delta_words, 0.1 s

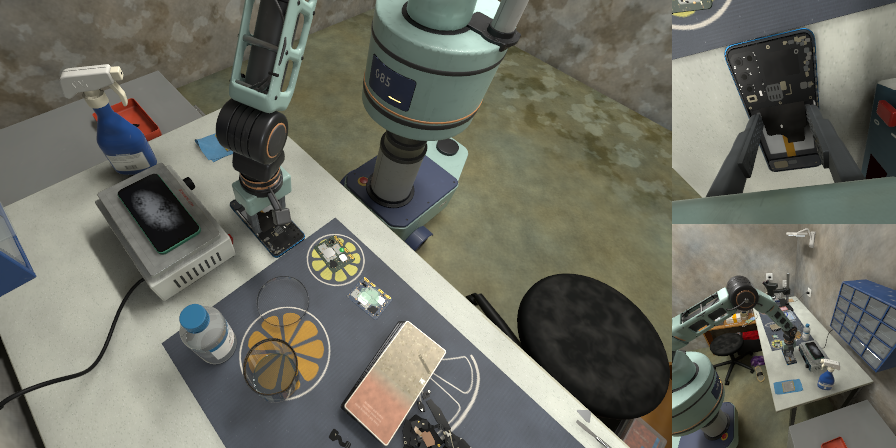R -93 574 369, 0 100 0, -75 0 -66, 47. Camera 579, 6 84 54, 100 -7 0

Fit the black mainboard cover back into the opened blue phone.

R left 1 up 2 near 1 open 2
